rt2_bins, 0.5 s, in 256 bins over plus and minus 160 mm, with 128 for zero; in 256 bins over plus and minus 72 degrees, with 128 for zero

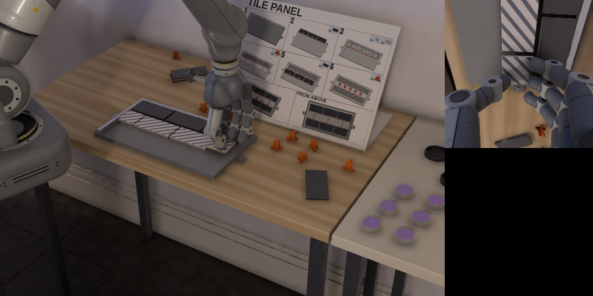R 540 -69 54, 0 0 -100, 93 36 0, 26, tips 0 -25 176, 30 24 179, 0 24 178, -30 20 177. Base. Camera -239 -1129 906, 49 67 -56, 80 -60 -2

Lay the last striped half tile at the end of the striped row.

0 128 128 120 128 128 128 237 128 128 128 128 128 128 128 128 128 128 128 128 128 128 128
